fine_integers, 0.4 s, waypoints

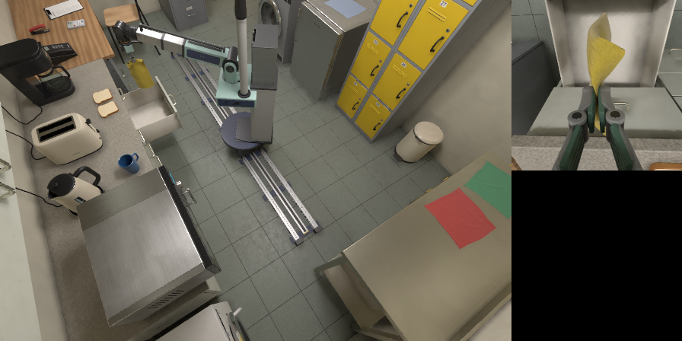R 754 -15 959, 9 0 -100, -58 82 -5, 3. Base. Camera -193 1403 2154, 2 -45 -89, -100 -7 1
75412,-1507,95924,-9292,29141,-443,304,0,0,0

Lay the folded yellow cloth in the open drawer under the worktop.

84469,-5081,82709,-9401,29917,-16,495,-6,11,2
